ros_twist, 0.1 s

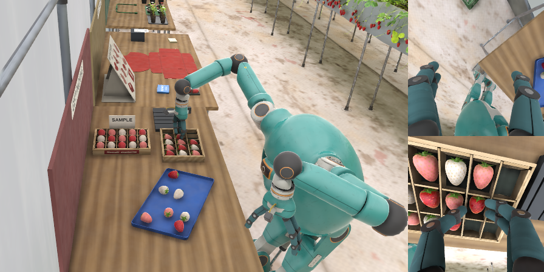R 375 -476 51, -1 0 -100, 3 -100 0, 32, tips 0 -25 146, 12 24 147, -12 24 147. L 376 412 225, 0 0 -100, 59 -81 0, 126, tips 0 75 145, 12 -74 147, -12 -74 147. Camera 905 1157 1027, -32 -81 -50, -94 32 8

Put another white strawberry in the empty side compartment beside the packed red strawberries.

right_twist: {linear: {x: 0.002, y: 0.014, z: 0.090}, angular: {x: 0.00, y: 0.00, z: 0.00}}
right_gripper: {position: 0.044}
right_thumb: {thumb_x: 0.000, thumb_y: -0.040, thumb_z: 0.000}
right_index: {index_x: 0.000, index_y: 0.033, index_z: 0.000}
right_middle: {middle_x: 0.000, middle_y: 0.032, middle_z: 0.000}
left_twist: {linear: {x: 0.000, y: 0.000, z: 0.000}, angular: {x: 0.00, y: 0.00, z: 0.00}}
left_gripper: {position: 0.126}
left_thumb: {thumb_x: 0.000, thumb_y: 0.000, thumb_z: 0.000}
left_index: {index_x: 0.000, index_y: 0.000, index_z: 0.000}
left_middle: {middle_x: 0.000, middle_y: 0.000, middle_z: 0.000}
